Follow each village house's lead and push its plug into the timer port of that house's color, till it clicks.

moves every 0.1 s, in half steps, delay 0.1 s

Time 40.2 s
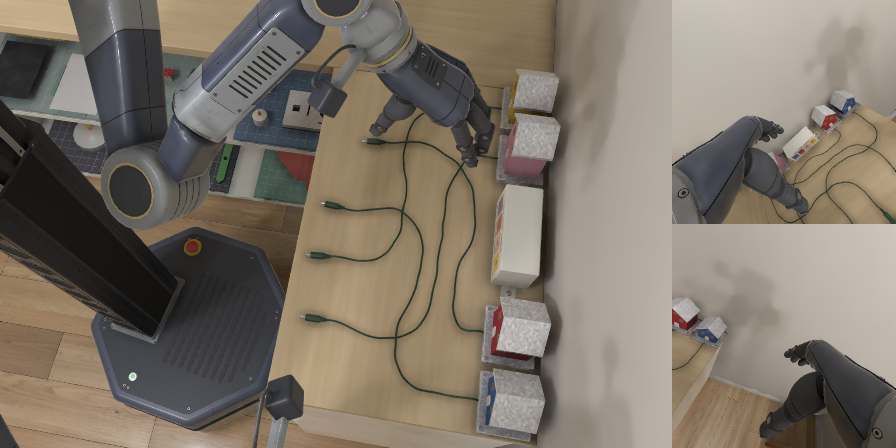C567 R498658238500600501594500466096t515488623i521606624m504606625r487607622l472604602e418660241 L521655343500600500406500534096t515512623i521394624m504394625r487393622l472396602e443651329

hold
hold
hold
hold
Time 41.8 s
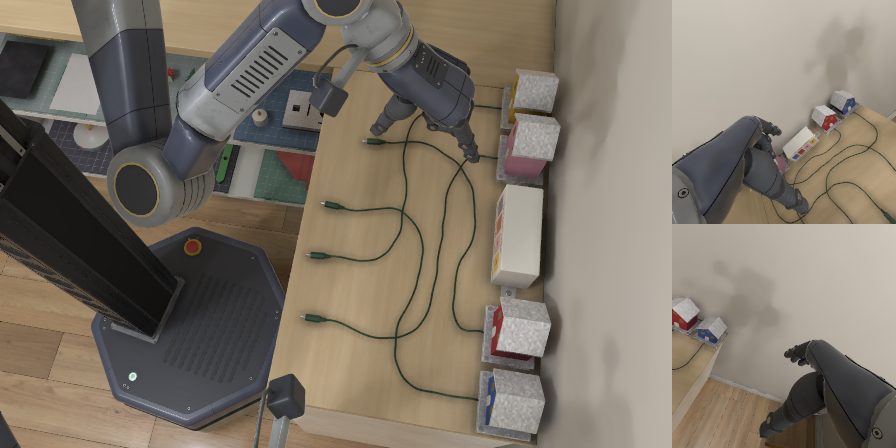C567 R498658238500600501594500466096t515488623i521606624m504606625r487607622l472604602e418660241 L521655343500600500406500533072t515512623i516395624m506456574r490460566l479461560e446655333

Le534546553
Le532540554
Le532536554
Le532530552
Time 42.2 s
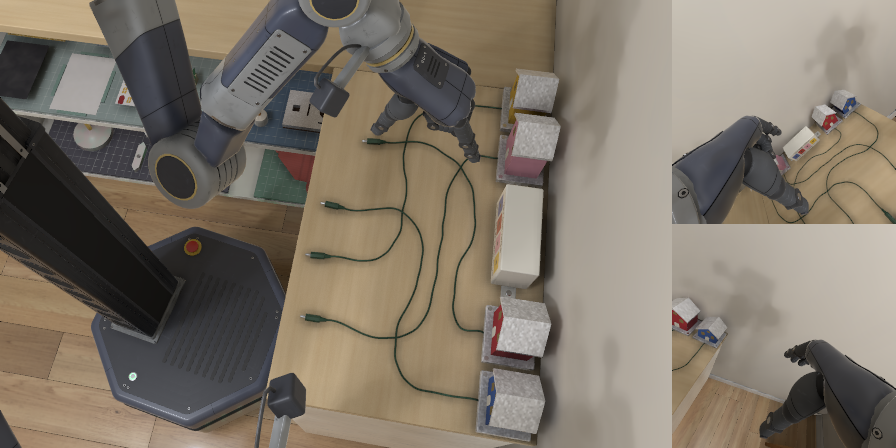C567 R498658238500600501594500466096t515488623i521606624m504606625r487607622l472604602e418660241 L521655343500600501406500533072t515512623i516394624m506456574r490460566l479461560e453664345

Le532526552
Le531522550
Le531518550
Le522512539
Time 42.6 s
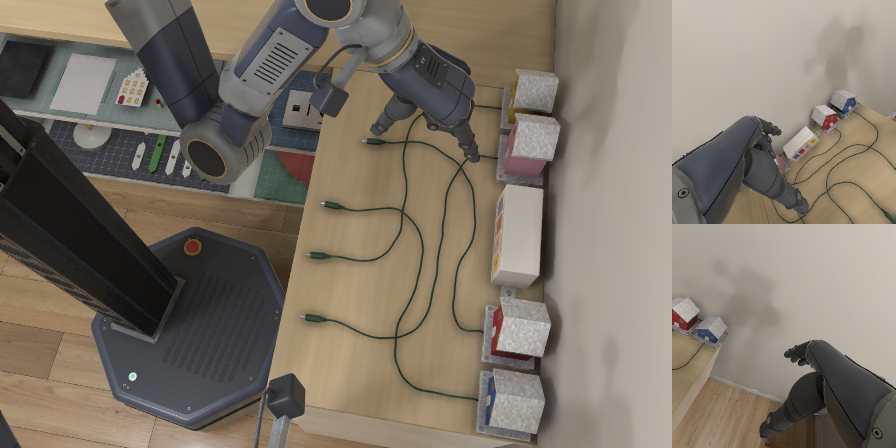C567 R498658238500600501594500466096t515488623i521606624m504606625r487607622l472604602e418660241 L521655343500600501406500533072t515512623i516394624m506456574r490460566l479461560e459670356

hold
hold
hold
L487512501496512501500t500495501i500505501
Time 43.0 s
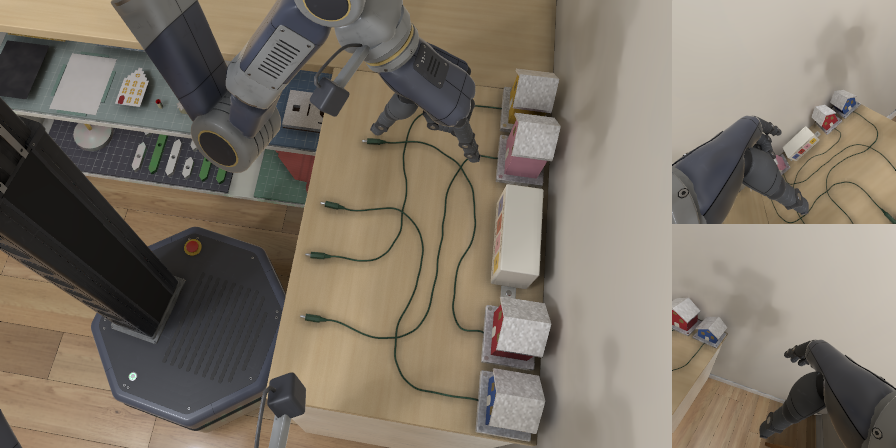C567 R498658238500600501594500466096t515488623i521606624m504606625r487607622l472604602e418660241 L521655343500600500406500535072t515512623i516395624m506456574r490460566l479461560e460670358

L472532500493524503500t500488501i500511501
L454562497487538505500t500488501i500512501
L438588495486548508500t500489499i499514494
L431604495485550510500t500490493i500513487
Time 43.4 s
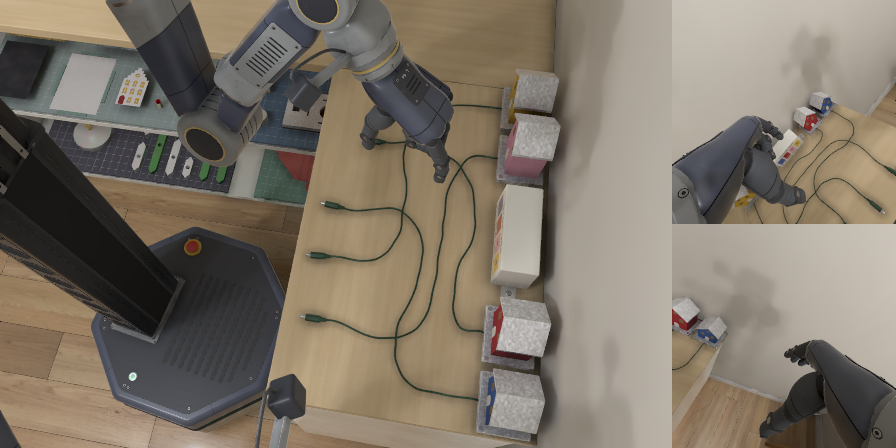C567 R498658238500600501594501466096t515488623i521606624m504606625r487607622l472604602e418660241 L511669341495600493419500558051t515499624i515409624m506456574r490460566l479461560e449678368

L431612493486550512500t500487485i501513483
L432618493488552513500t500489484i501510488
L436622491489552515500t501490489i501510495
L445624492489550515500t501491496i500503500
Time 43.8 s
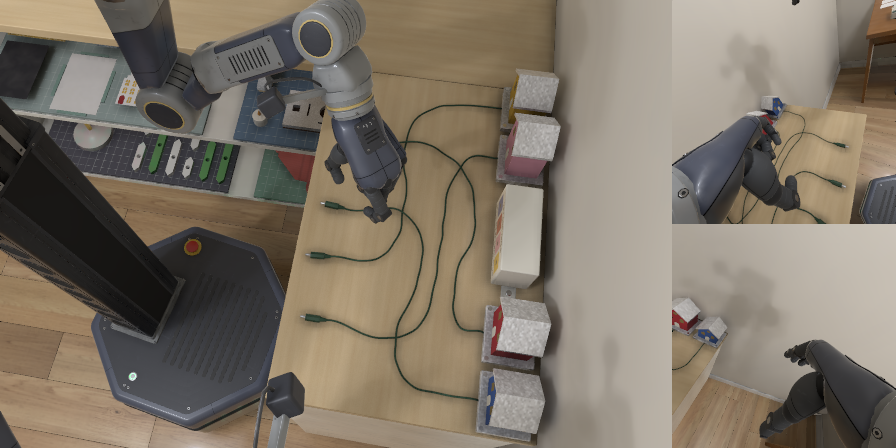C567 R498658239500600501594500466096t515488623i521606624m504606625r487607622l472604602e418660241 L496695339481598489447499585029t516484608i516425608m506456574r490460566l479461560e431684385

L450626494491550516500t501492497i501505498m500500499r500500499l500499499
L457626496493552516500t500498499i500504500m500500501r500500499l500499500
L466622496493552516500t500498499r499500500
L479606496496548517500m500500501r500500501
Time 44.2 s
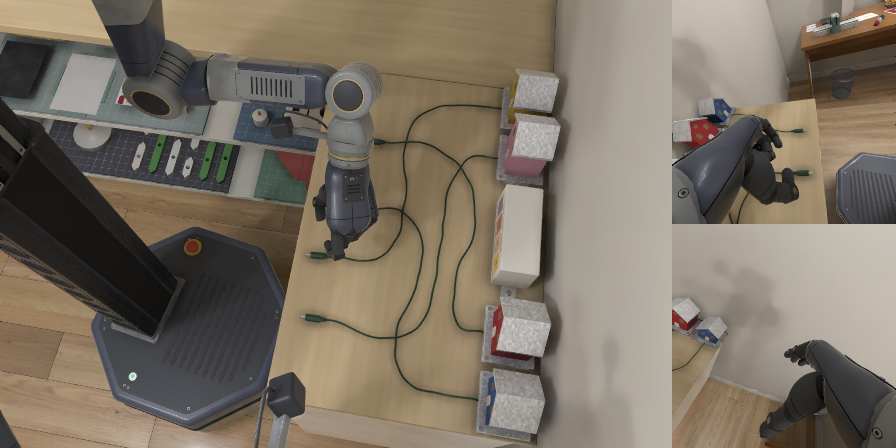C567 R498658239500600501594500466096t515488623i521606624m504606625r487607622l472604602e418660241 L486723338465593494484500599020t516478606i517431608m506456575r490460566l478460559e430684387

L488588496499542513500t500498500
L493560499499530509500t500495499i501506498m500500499r500500499l501500499
L494534502500520506500t500498500i500500499r500500499l501501500
L497514503i500499500r500500499
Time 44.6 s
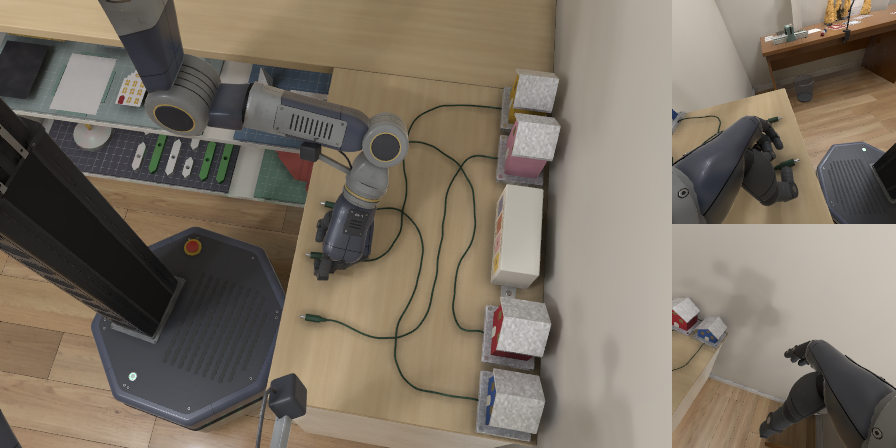C567 R499658238500600501594500466096t515488623i521606624m504606625r487607622l472604602e418660241 L484737338456590504509500600014t517474606i517434607m506456574r490460565l479461559e439683380

Lr500500501
hold
hold
hold
L500504500500502500500
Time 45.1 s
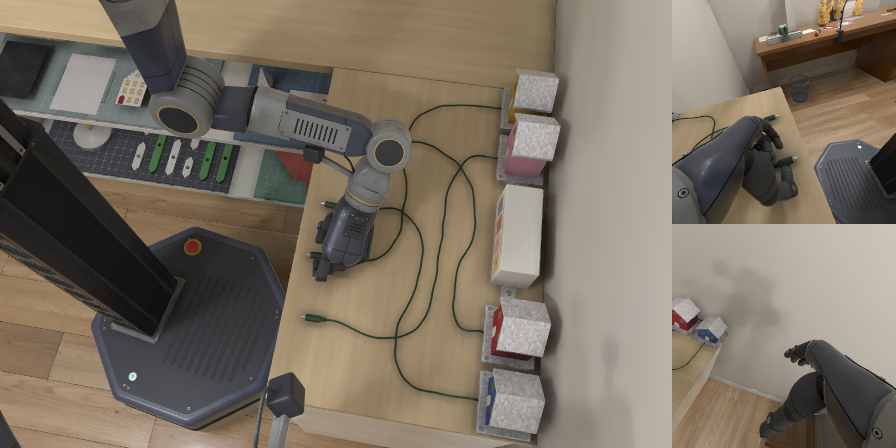C567 R498658238500600501594500466096t515488623i521606624m504606625r487607622l472604602e418660241 L484738338456590504510500600016t516475606i517431608m506456574r490460566l479461560e439683380

L500508500
L500508500499502498500
L500508500
L498508501500502500500
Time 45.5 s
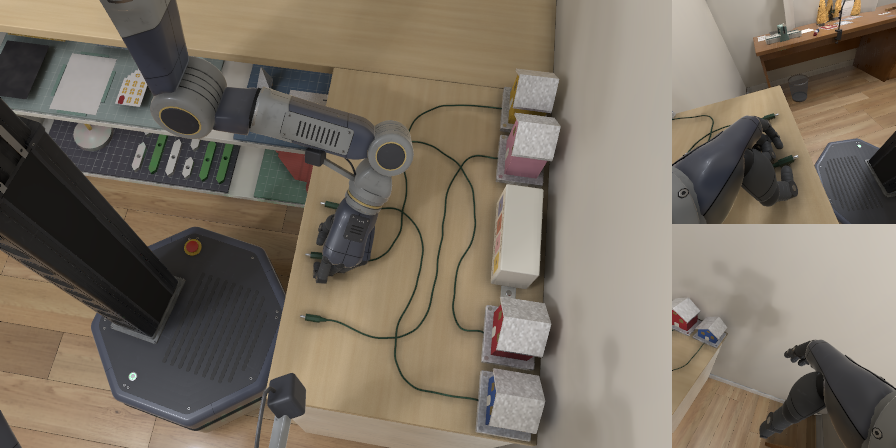C567 R498658238500600501594500466096t515488623i521606624m504606625r487607622l472604602e418660241 L484739337457590505511500599016t516475606i517431608m506456574r490460566l479461560e440683379

L498508501
L500508500
L499508503
L499508503
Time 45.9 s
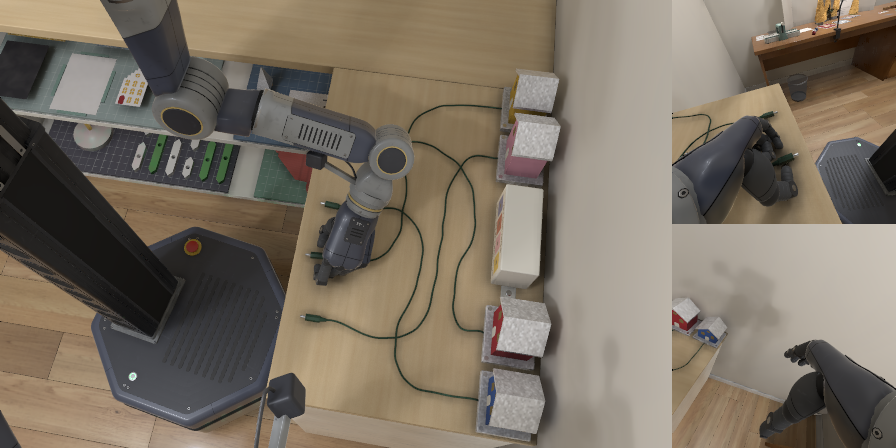C567 R498658238500600501594500466096t515488623i521606624m504606625r487607622l472604602e418660241 L484741337457590505512500599016t516475606i517431608m506456574r490460566l479461560e441683379

L498508501
L498510501
L498498501t500501501
hold
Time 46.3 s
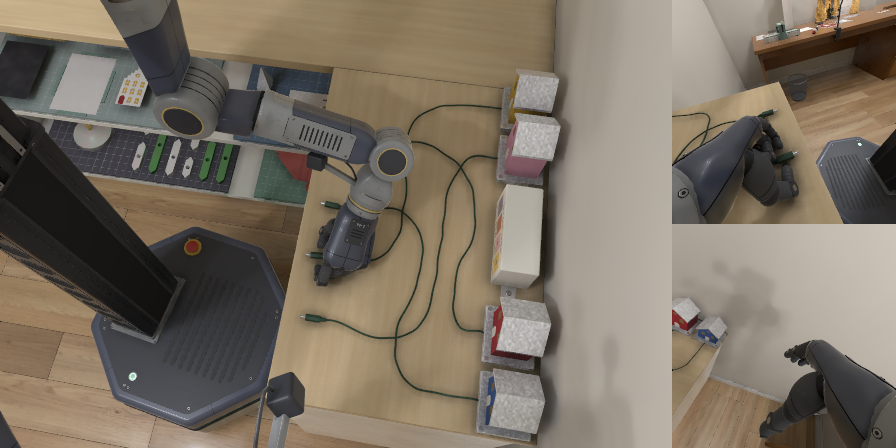C567 R498658239500600501594500466096t515488623i521606624m504606625r487607622l472604602e418660241 L485742337457590505512500599016t518475606i517431607m506456574r490460566l479461560e441683379

hold
hold
Lt499500500
hold
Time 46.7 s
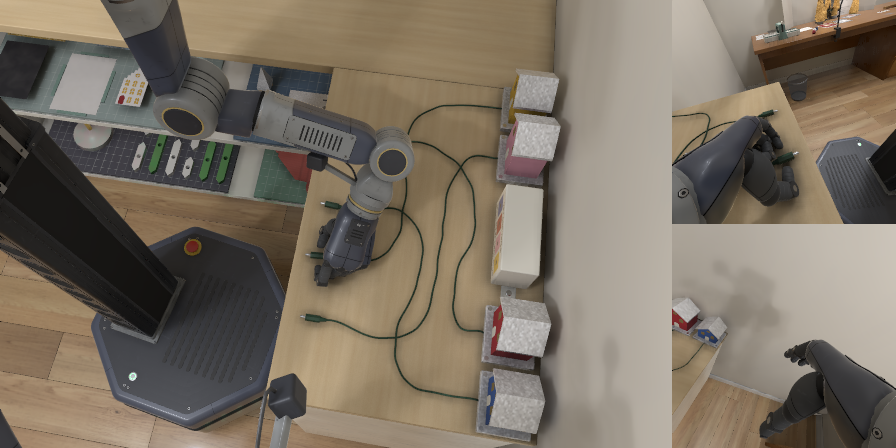C567 R498658238500600501594500466096t515488623i521606624m504606625r487607622l472604602e418660241 L484742337457590505512500599017t517476607i517431608m506456574r490460566l479461560e441683379

Lt500495500i500505500
L499500503
L499502503i501505500
Lt500497500i501505500m500500501
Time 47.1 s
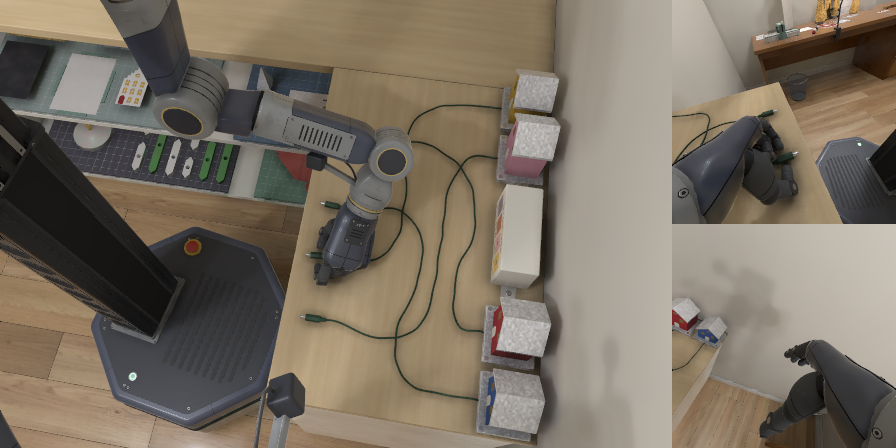C567 R498658238500600501594500466096t515488623i521606624m504606625r487607622l472604602e418660241 L484742337457590505512500599011t518472607i517435608m506457574r490460566l479461560e441683379

Li501505500
Li501505500
Lt499497500i500505500
Lt499496500i500505500
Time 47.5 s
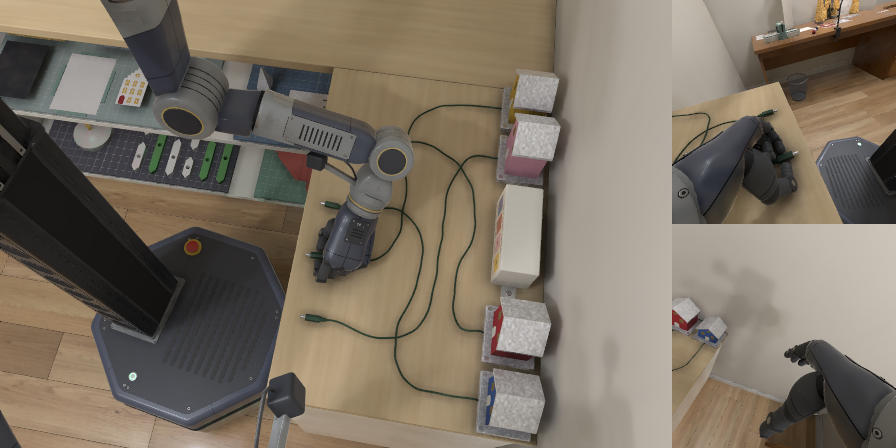C567 R498658239500600501594500466096t515488623i521606624m504606625r487607622l472604602e418660241 L484742338457590505512500599006t518470606i519441608m506457575r490460566l479461560e441683379

L498500501i500505500
Lt500496500i500503500
Lt500499499i500502498m500500499r500500499
Lt500496497i501505496m500500497r500500497l500500498
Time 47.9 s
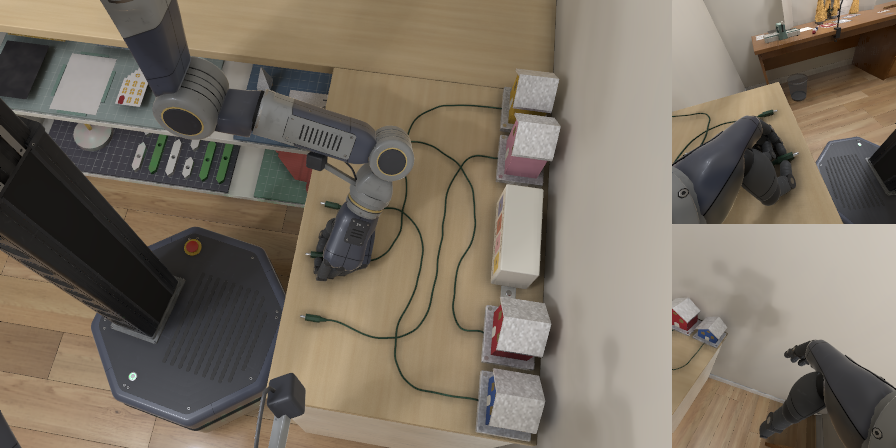C567 R498658238500600501594500466096t515488623i521606624m504606625r487607622l472604602e418660241 L484742337457590505512500599002t518467607i518444609m506457575r490460566l479461560e441683379

Lt500495497i501506496l501500497
Lt501497498i501504498m500500497r500500497
L498498501t500499500i500503499m500500497r500500497l501500497
L498492501m500500497r500500497
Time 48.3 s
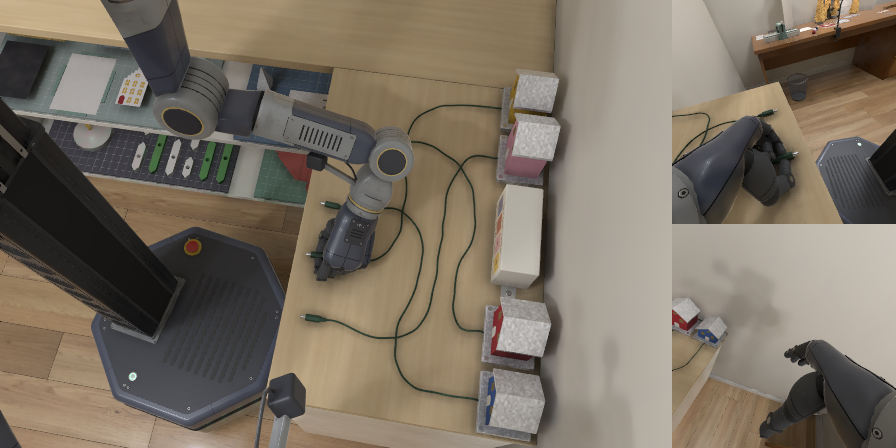C567 R498658238500600501594500466096t515488623i521606624m504606625r487607622l472604602e418660241 L484742337457590505512500599001t518466606i519444608m506456571r490460563l479461557e441683379

L498486501502498499500m500500497r500500497l500500498
L503478501502492499500t500499499i501503498m500500497r500499498l500499498
L507472501502478499500
L514470503506456500500m500499498r500499499
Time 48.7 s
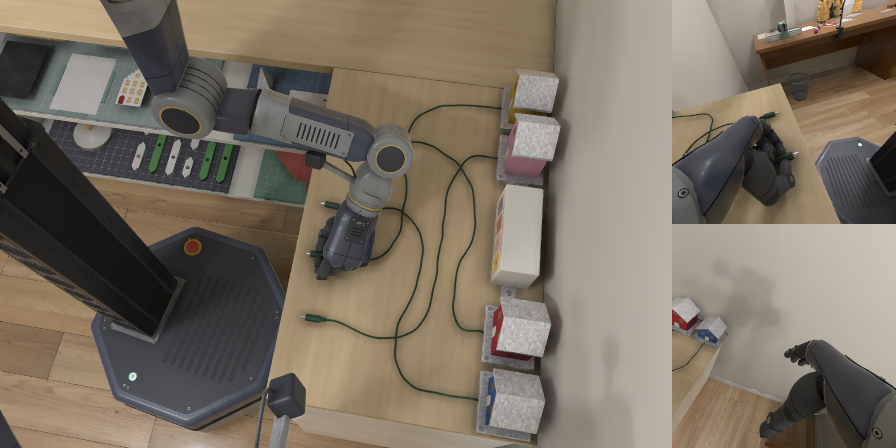C567 R498658238500600501594500466096t515488623i521606624m504606625r487607622l472604602e418660241 L485738337457590504507499600001t518466606i519444608m506456567r490460560l479461554e438683380

L523472504510436503500
L534476504510424504500r500499499l500499499
L543482504510420504500i500504498m500500499
L551490503510418504500t500497498i500505497m500500498r499499498l500499499
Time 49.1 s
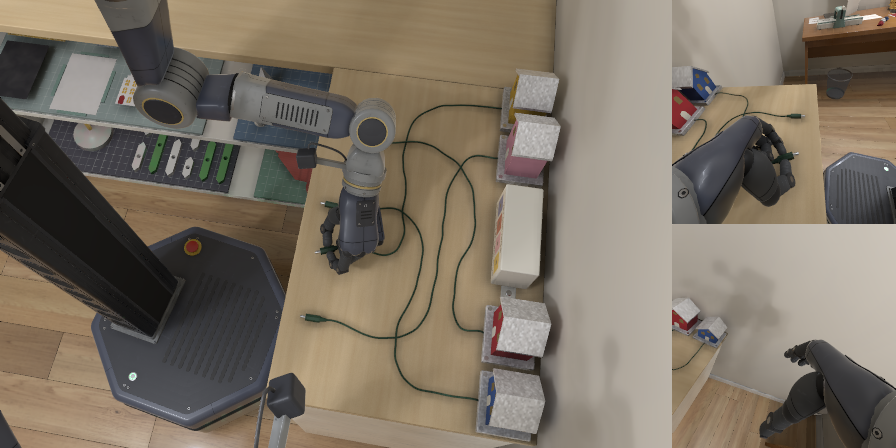C567 R498658239500600501594500466096t515488623i521606624m504606625r487607622l472604602e418660241 L493732337458590486451490587001t518466606i519444608m506455566r490459559l479459553e430684387

L556494501509418507500l500499498
L556494501508418510500t500496498i501506497m500500498r500499498
L558494500506418510500t500495497i501507496
L558496500504418511500t501494497i502509496r500499499
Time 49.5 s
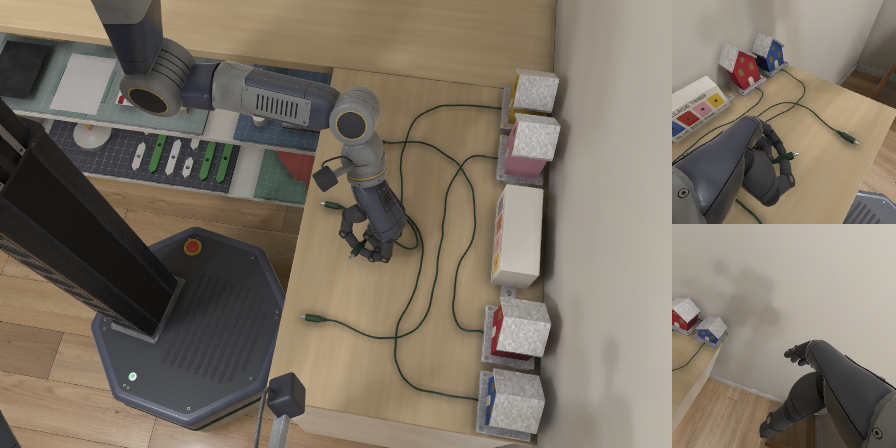C567 R498658238500600501594500466096t515488623i521606624m504606625r487607622l472604602e418660241 L506731336466588468411481540001t518466606i519444607m506455563r490458557l478458551e427684390

L556498499502416510500t501493497
L556500499500416511500
L557500497498418512500t501492496
L557502497498416512500
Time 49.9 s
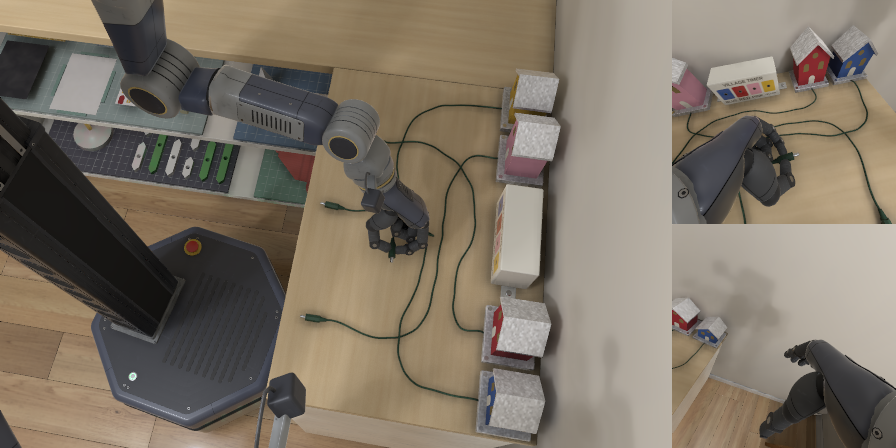C567 R498658239500600501594500466096t515488623i521606624m504606625r487607622l472604602e418660241 L518731335482587453404473487001t518466606i520445608m506456563r490458556l478458551e430684386

L555504497496416512500
L552504496494416511500e536490438
L548504496493420509500
L541504494491426506500
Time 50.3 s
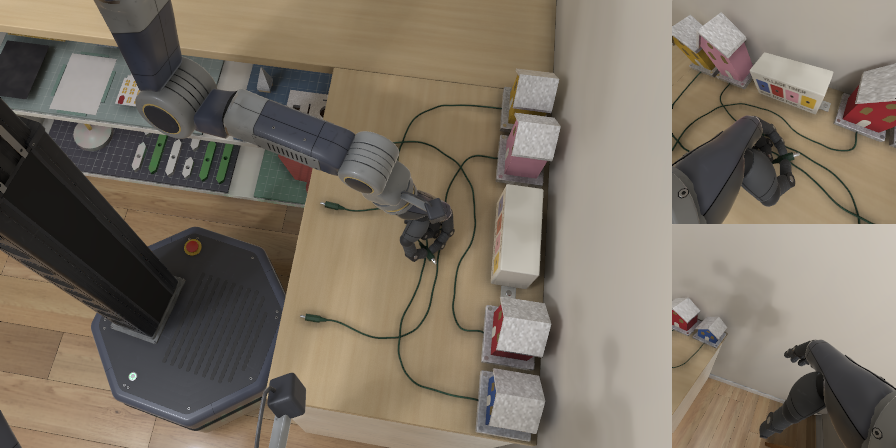C567 R498658238500600501594500466096t515488623i521606624m504606625r487607622l472604602e418660241 L532732334507584446433464435001t518466606i520445608m506456563r490458556l478458551e438682374

L537504496493434503500
L531504496493444503500t500494497i500507496m500499499r500499499
L525502499494454502500t500496498i500505498m500499500
L519502499496466501500m500500501r500500501
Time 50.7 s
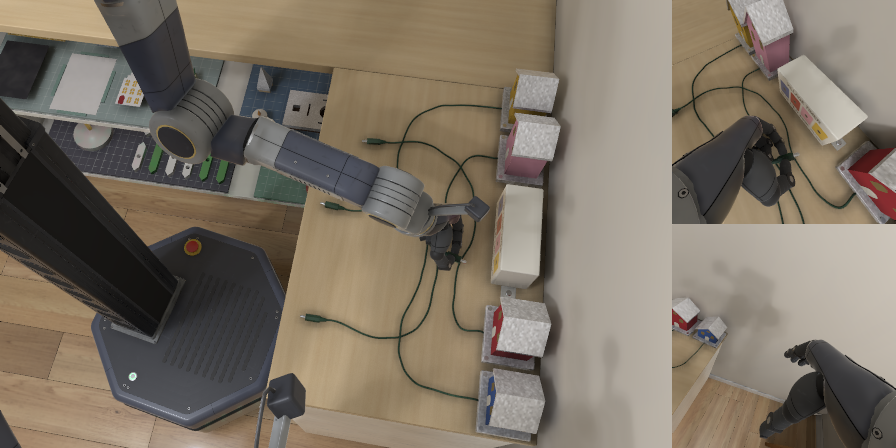C567 R498658238500600501594500466096t515488623i521606624m504606625r487607622l472604602e418660241 L541733333531582451474458413001t517466606i519445608m506455563r490457556l478458551e445678364

L514500499496478501500l500500501
L511500500498488501500m500501502
L505500502
hold
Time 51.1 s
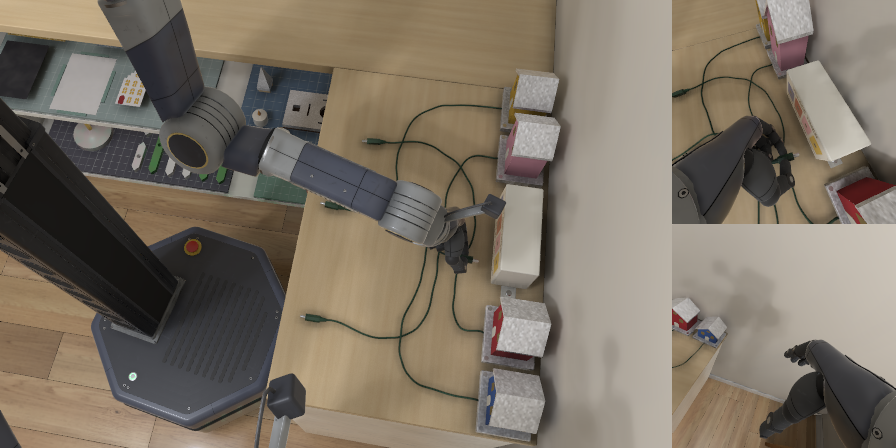C567 R498658238500600501594500466096t515488623i521606624m504606625r487607622l472604602e418660241 L544733332536581454484457411001t517466606i519445609m506456565r490457557l478458552e448676361

hold
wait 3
L497498503
hold
hold
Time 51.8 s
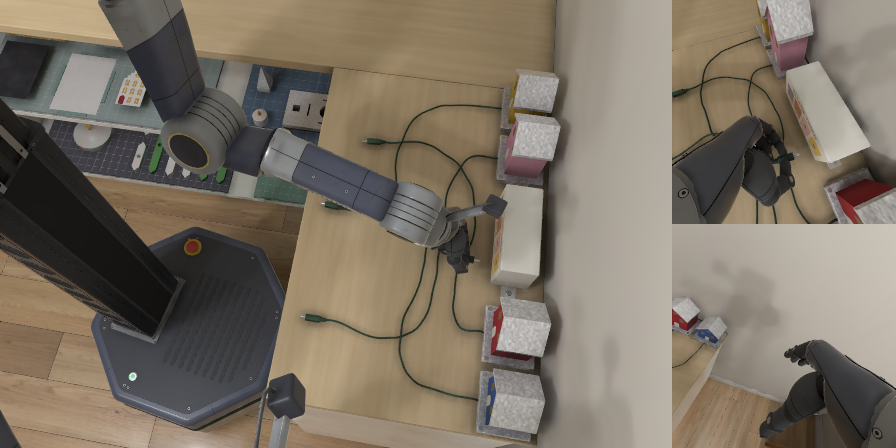C567 R498658238500600501594500466096t515488623i521606624m504606625r487607622l472604602e418660241 L544733332535581454484457411001t517466606i519445609m506456565r490457557l478458552e448676361

hold
L505498502499498498500
L513498501499496498500
L519500499499494498500
L519500499499494498500
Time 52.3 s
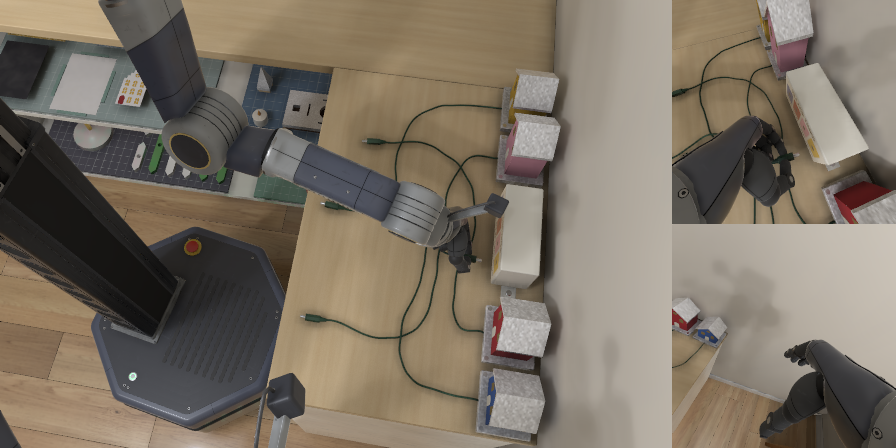C567 R498658238500600501594500466096t515488623i521606624m504606625r487607622l472604602e418660241 L546733332537581454485457411001t517466606i519445609m506456565r490457557l478458552e451675360

L515498500499496498500
L511498500
L509498501500498500500
L507498501
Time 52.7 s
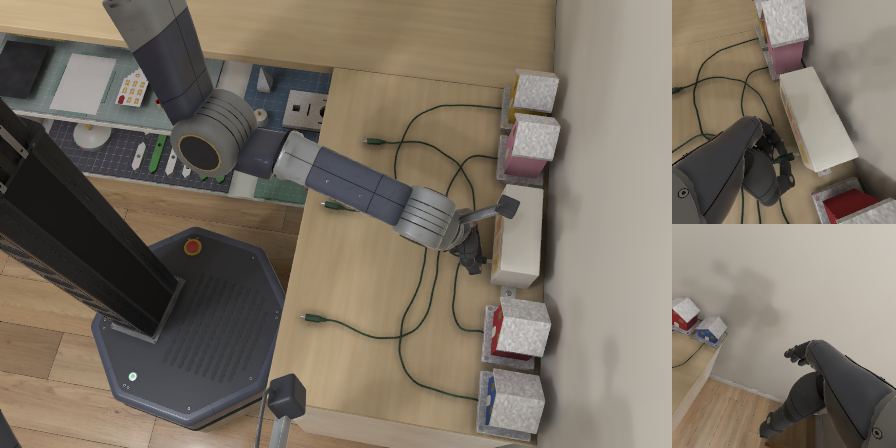C567 R498658238500600501594500466096t515488623i521606624m504606625r487607622l472604602e418660241 L550733332539580455487457411001t517466606i519445609m506456565r490457557l478458552e453673358

L506498500499502498500
L506496498
hold
Lr500500501l501501501
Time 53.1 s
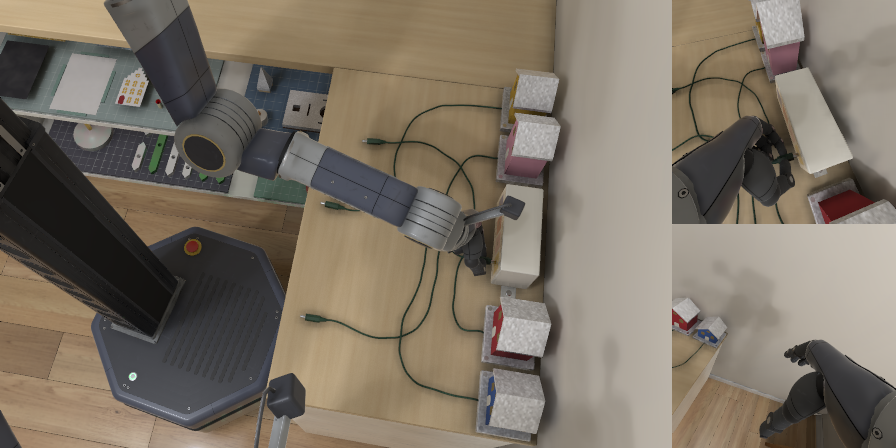C567 R498658238500600501594500466096t515488623i521606624m504606625r487607622l472604602e418660241 L551733331539580455486457411001t517466606i519444609m506456565r490457557l478458552e454673358

Lt501495498i501507497m500500499r499500500l501500500
Lt501494497i501507496r500500499
Lt501491496i501510495r500500499
L504496499499502498500t502484491i503516489m500500501
L507496497499504498500t503477485i505522483
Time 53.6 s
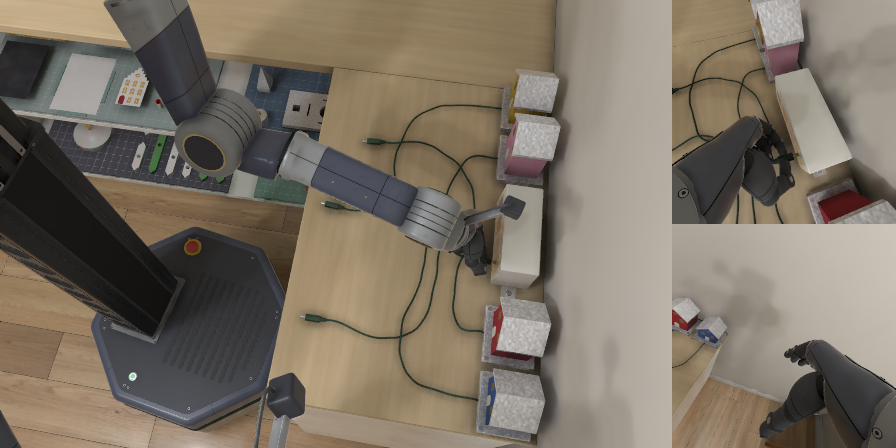C567 R498658238500600501594500466096t515488623i521606624m504606625r487607622l472604602e418660241 L551733331539580455486456411000t517466606i519445609m506456564r490457557l479458552e454673358

L510494498499504498500t504476484i506523482m500499500
L512494497m500499498l500500499
L514494497r500499499
L516494496i506524481
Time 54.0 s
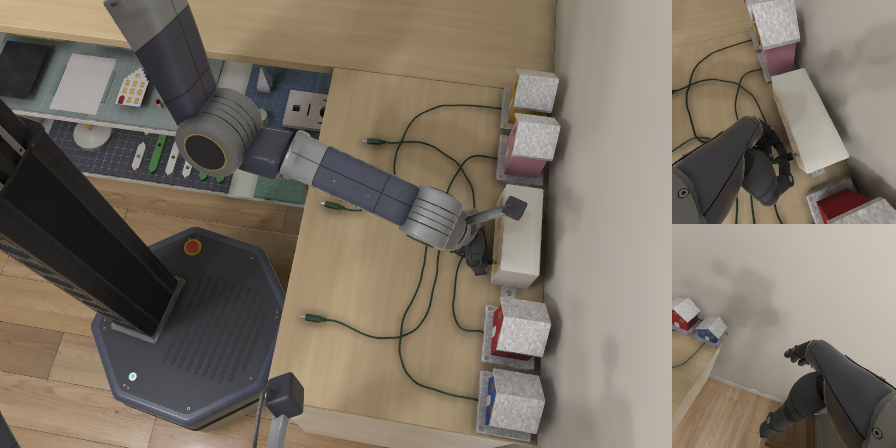C567 R498658239500600501594500466096t515488623i521606624m504606625r487607622l472604602e418660241 L552733331538580454484457411000t517465606i518445609m506455564r490457557l478458552e455672358

L516494496
L518494497497500499500
L518494497485500500500
L516492498471500503500
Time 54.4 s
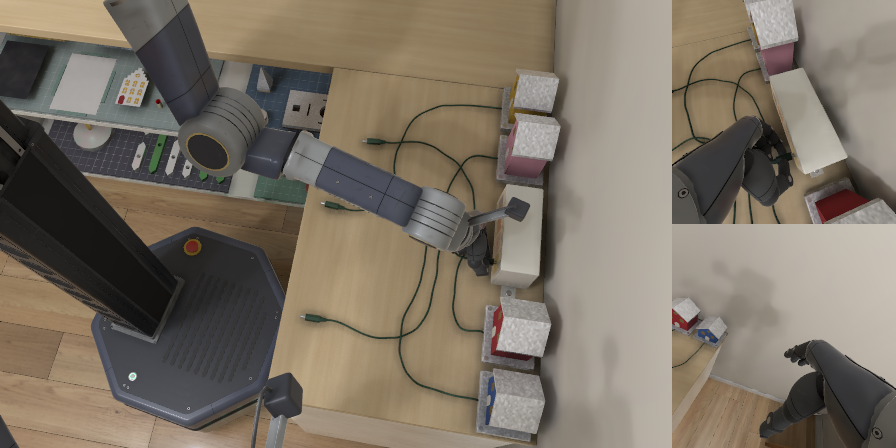C567 R498658238500600501594500466096t515488623i521606624m504606625r487607622l472604602e418660241 L553734331538580453485455412000t516464606i518444609m506455563r490457556l478458551e456672358

L516492498465500503500
L514494499468500502500
L508494499493500499500
L503494501519500494500
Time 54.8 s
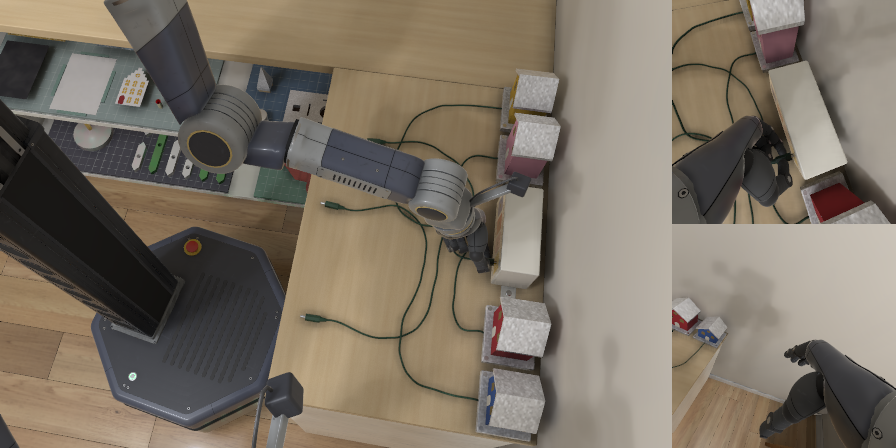C567 R498658239500600501594500466096t515488623i521606624m504606625r487607622l472604602e418660241 L553733330536569437487437423000t515464606i519445609m506455563r490457556l478458551e455673360

L498496501532502494500
L496496501530500494500
L499496503517500495500
L499496503
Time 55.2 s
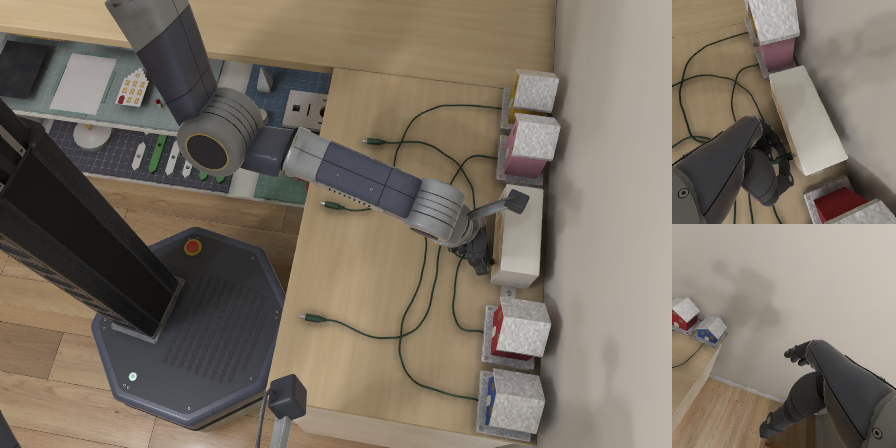C567 R499658238500600501594501466096t515488623i521606624m504606625r487607622l472604602e418660241 L553734331538579453484455412000t517465606i519445609m506455563r490457556l478458551e455673358

L499496503502500499500
hold
hold
L504496500
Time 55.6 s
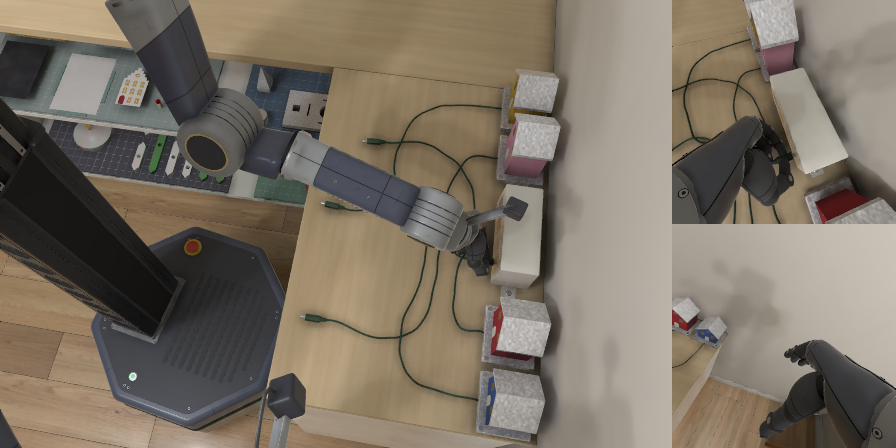C567 R498658238500600501594500466096t515488623i521606624m504606625r487607622l472604602e418660241 L553734331539580454484456411000t517465606i519445609m506455563r490457556l478458551e455673358

L508494499497500499500
L511494500489500500500
L514492499477500503500
L514492499469500504500
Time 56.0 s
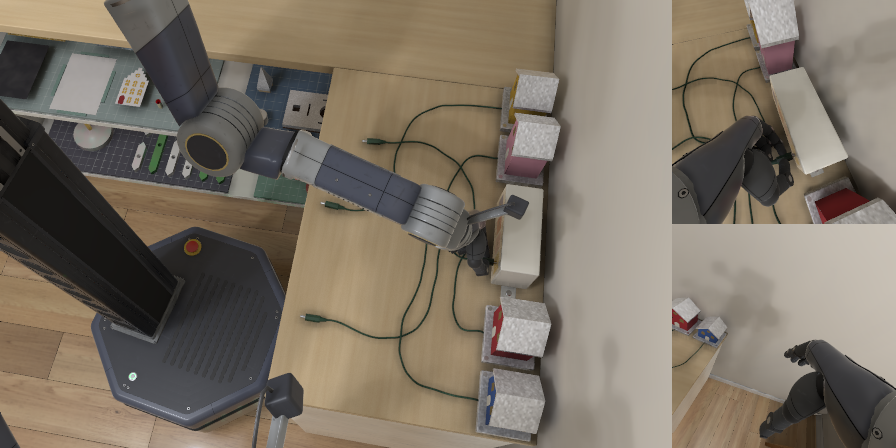C567 R498658238500600501594500466096t515488623i521606624m504606625r487607622l472604602e418660241 L553734331537577448485449415000t516464606i518445609m506455563r490457556l478458551e455672359

L514494499467500504500
L514494499469500504500
L514492499475500501500
L514492497495500498500
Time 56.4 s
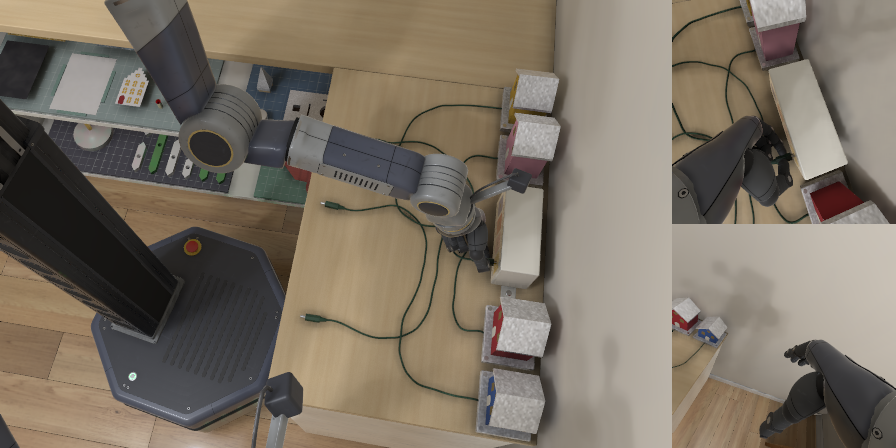C567 R498658239500600501594500466096t515488623i521606624m504606625r487607622l472604602e418660241 L553733330534567434488433427000t515464606i518445609m506455563r490457556l478458551e455673360

L514492497515500494500
L514490497525500492500
L514490497529500493500
L514490497529500493500
